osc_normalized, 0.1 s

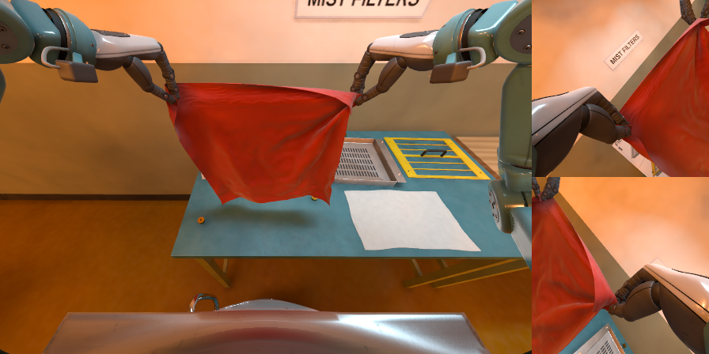R 474 -192 466, 31 14 -94, 85 40 34, 0, tips 16 37 125, 20 52 126, 4 49 127. L 474 194 467, 31 -15 -94, -85 40 -34, 0, tips 15 -39 125, 19 -49 125, 5 -47 125. Base. Head 0 50. Camera 107 0 638, 64 0 -77, 0 -100 0

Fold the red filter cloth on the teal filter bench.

[-0.069, -0.001, -0.043, -0.011, 0.027, 0.002, 1.00, 0.000, 0.000, 0.000, 0.000, 0.000, 0.000, 0.000, 0.000, 0.000, -0.067, 0.005, -0.017, 0.000, 0.000, 0.000, 1.00, 0.000, 0.000, 0.000, 0.000, 0.000, 0.000, 0.000, 0.000, 0.000, 0.000, 0.000, 0.000, 0.000, 0.000]
